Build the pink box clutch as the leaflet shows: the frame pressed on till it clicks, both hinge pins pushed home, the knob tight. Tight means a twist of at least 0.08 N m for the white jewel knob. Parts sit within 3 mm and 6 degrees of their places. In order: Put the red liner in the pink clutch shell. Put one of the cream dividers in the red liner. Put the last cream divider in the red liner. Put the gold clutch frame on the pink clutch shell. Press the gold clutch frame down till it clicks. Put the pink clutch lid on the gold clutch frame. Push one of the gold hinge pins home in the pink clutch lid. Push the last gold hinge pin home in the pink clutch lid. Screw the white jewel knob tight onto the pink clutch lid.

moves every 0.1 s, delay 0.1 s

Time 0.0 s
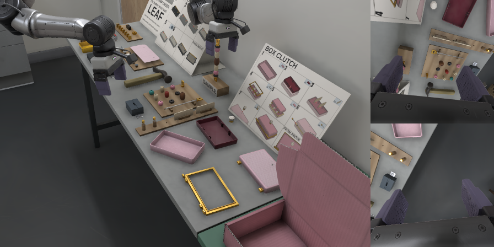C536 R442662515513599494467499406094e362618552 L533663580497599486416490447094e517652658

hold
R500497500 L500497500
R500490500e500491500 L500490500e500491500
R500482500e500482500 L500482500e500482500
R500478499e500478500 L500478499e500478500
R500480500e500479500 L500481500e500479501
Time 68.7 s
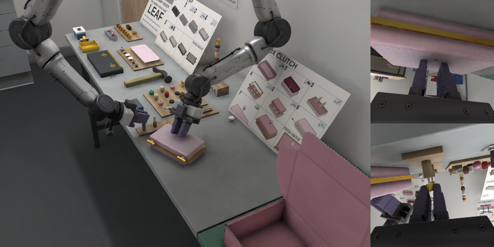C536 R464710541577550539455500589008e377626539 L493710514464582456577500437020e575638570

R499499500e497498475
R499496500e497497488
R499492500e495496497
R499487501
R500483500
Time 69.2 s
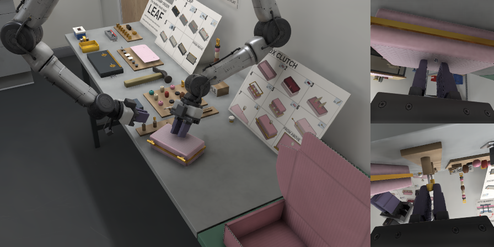C536 R464709541577550539455500589008e374624529 L493710514464582455577500437020e575638570

R500480500
R502480498499501501500
R507483493498503505500
R512487488498506508500
R513491486498506508500e502498480
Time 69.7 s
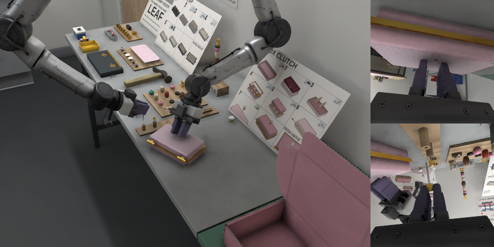C536 R465699539576553537457500590008e369619522 L493710514464582455577500437020e575639570

R512495488498506507500e502503506
R513497490498506507500e502507527
R512498489497507508500
R511499486497507509500
R519499478496510514500
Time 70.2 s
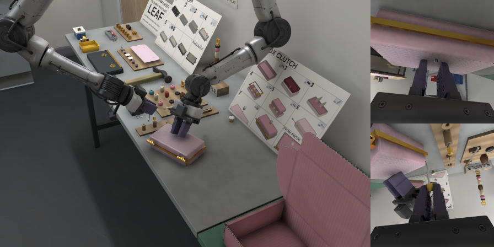C536 R472696533571565526467499595008e371621526 L493710514464582455577500437020e575639570

R527498466495515521500
R528499459495519526500e553533548
R525500454496520527500e562534530
R522501453498519527500e566532509
R520502452501519527500
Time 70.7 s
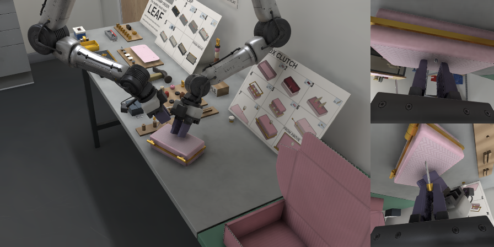C536 R485696515546589504495498600008e392635547 L493710514464582455577500437020e575639570

R520502454503519526500
R521503456504518526500
R524508461506518526500
R526513465509518525500
R528517472510517523500
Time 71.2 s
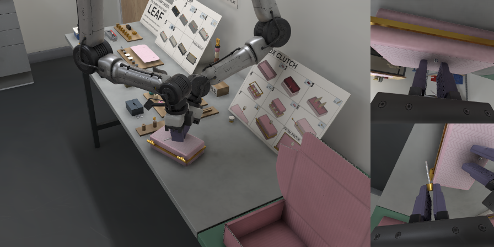C536 R495698491499600501531499595008e428647536 L493710513464582455577500437020e575638570

R528520478510516521500
R526522484510515518500
R522521487509512514500
R516521491507510511500e541480463
R509520495505507508500e529483468
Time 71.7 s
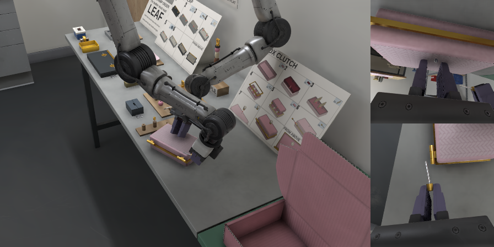C536 R509709479467591525557499582008e463641515 L493710513464582455577500437020e575638570

R502519499503504505500e519487479
R497517502e510493490
R496514503
R497510503
R498507502
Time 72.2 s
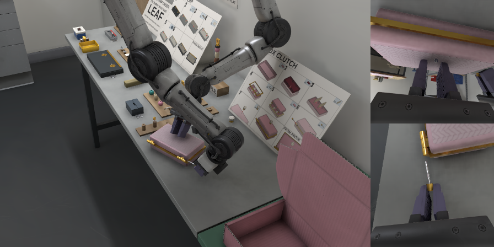C536 R511718479461586532563500578008e473635505 L493710513464582455577500437020e575639570

hold
hold
hold
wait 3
R499500501
R498500502
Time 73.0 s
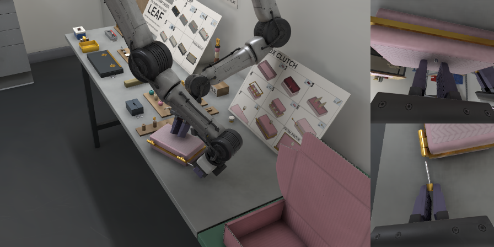C536 R511720479461587532563500578008e474635505 L493710513464582455577500437020e575639570

R497500502
R496500502
R496500503500499501500
R495500504
R495500505
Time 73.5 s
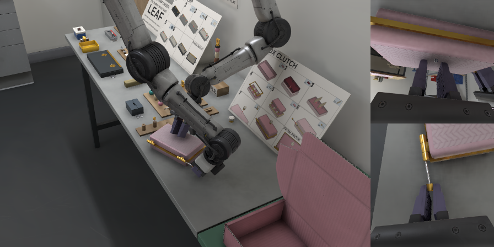C536 R509720480461586531563500578008e472636506 L493710513464582455577500437020e575639570

R493500505
R492500506
R492500506
R492501506
R492500506
